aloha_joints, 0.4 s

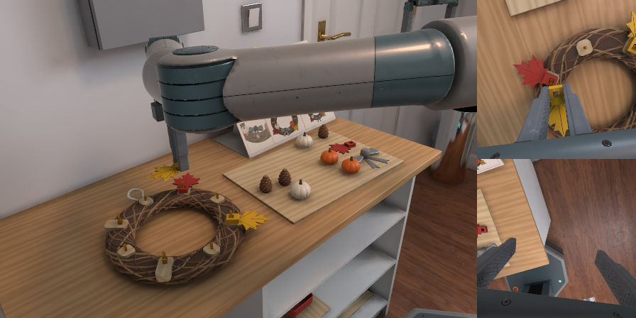R joints 99 55 -81 118 -78 102 -96, 512 -288 281, -1 0 -100, -34 -94 0, 128. L joints 88 67 -93 89 90 -85 -73, 595 521 125, 0 -1 -100, -100 9 0, 21. Torso joints 687. Base. Camera -156 850 576, 73 -48 -49, -57 -82 -5
[1.543, 1.164, -1.628, 1.558, 1.565, -1.486, -1.266, 0.17, 1.720, 0.959, -1.420, 2.058, -1.363, 1.772, -1.668, 1.00, 0.687, 0.000, 0.000, 0.000]

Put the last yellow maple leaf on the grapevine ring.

[1.539, 1.237, -1.640, 1.307, 1.589, -1.466, -1.943, 0.00, 1.722, 0.958, -1.420, 2.056, -1.361, 1.774, -1.668, 1.00, 0.686, 0.000, 0.000, 0.000]
